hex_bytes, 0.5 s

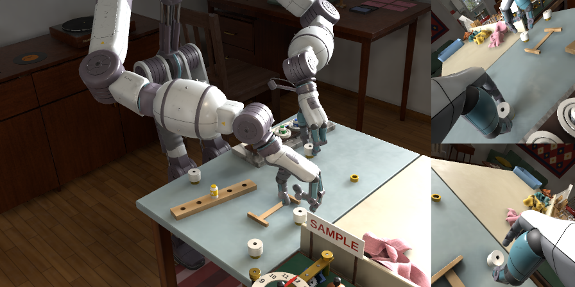R 169 825 1085, 0 100 0, 89 -1 -45, 32, tips 21 21 153, 21 94 155, 9 54 93. L 249 857 1412, -1 100 0, -39 0 92, 17, tips 22 -32 153, 23 -84 154, 9 -53 90. Base. Camera 1673, -3 51 86, 100 6 0

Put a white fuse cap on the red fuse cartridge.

800800800800800800BA98008008008008008008008008007F9811758800800800FC58007EC7FB8008008008017F77B5800800800
